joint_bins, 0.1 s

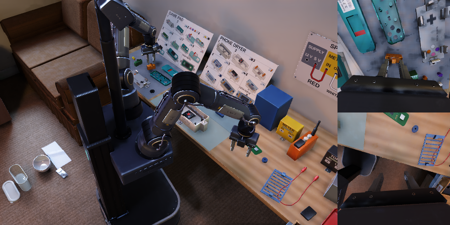R joints 12 10 -17 106 -18 56 -52, 363 -410 962, 0 0 -100, 55 -84 0, 59. L joints 46 31 6 91 -24 47 -128, 387 524 843, 0 0 -100, -98 18 0, 28. Torso joints 499. Base. Camera -296 -962 2010, 34 62 -71, 88 -48 0

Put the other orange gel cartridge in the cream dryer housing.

128 128 128 128 128 128 128 136 128 130 128 127 128 127 128 64 128 128 128 128
